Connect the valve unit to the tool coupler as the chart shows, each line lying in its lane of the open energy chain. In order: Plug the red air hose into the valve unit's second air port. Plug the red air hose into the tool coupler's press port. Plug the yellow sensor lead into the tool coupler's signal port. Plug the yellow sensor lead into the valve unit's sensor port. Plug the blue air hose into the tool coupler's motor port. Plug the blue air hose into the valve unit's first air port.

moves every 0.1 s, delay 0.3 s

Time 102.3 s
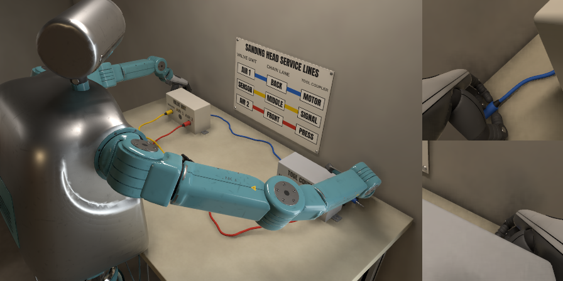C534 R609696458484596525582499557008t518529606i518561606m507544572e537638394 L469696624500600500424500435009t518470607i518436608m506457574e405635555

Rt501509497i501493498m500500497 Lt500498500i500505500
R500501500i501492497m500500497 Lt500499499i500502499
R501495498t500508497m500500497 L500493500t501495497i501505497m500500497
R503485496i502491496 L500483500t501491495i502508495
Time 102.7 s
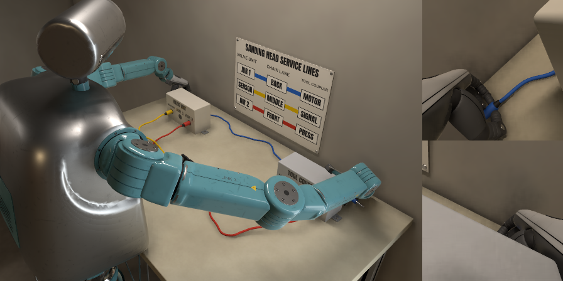C534 R609696458484596525582499557003t518533605i519558606m507543568e537638395 L469696624500600500424500435005t517469607i518440608m507457574e405635555

R505473494t500505497i502492496m500501498 L499471501t501490495i502508495m500500497
R505464492500499500500t500502499i501495498m500501498 L498464502t501490495i502510495m500500497e490483507
R504458492499498500500t500501499 L496458504501500501500t501490496m500500497e491480507
R504453492498497499500m500501499 L494454506m500500497e493479506
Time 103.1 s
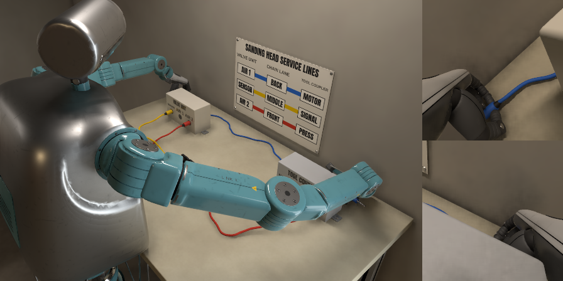C534 R609692457484596524582499557003t518534606i519559607m507543564e538636392 L469691624500600500424500435003t518467606i519442607m507457572e402633556

R502450492497496498500 L492451506502501502500m500500497e493479505
R499449490495495497500 L489452505503501503500e492479505
R494456486492496495500 L485458498505501505500m500500497
R486466480489497492500 L479467490508500507500
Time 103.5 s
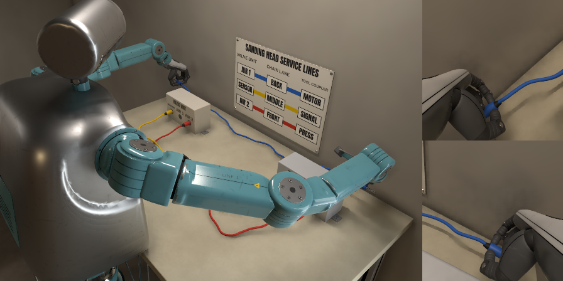C534 R611674453484596522581499559004t518533606i518559608m507545563e540627388 L467673626499600501424500435002t518467606i520442607m507457568e398625559

R480479476487498490500t500503498i501494496 L476480482510500508500m500500497
R478489475486499489500t500504498i501493496 L476491478510500508500
R478497476486500489500t500505497i501492495 L477497477510500509500
R477499476486500489500t500506497i502491495e492492471 L477499476510500509500m500499499
